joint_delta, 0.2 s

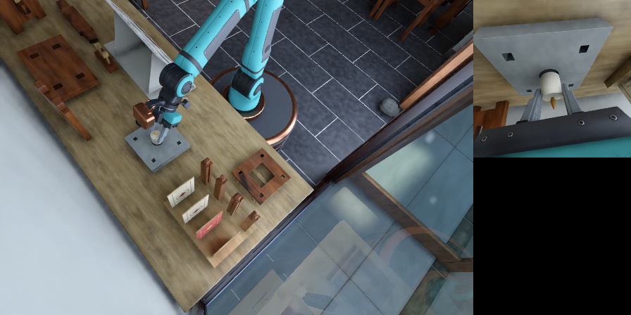R joints -31 -8 122 1 30 -2, 580 321 73, 49 31 -81, -53 85 0, 36. Camera 561 812 919, -25 -35 -90, -93 34 12

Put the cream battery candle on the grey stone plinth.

R501501503498496501464
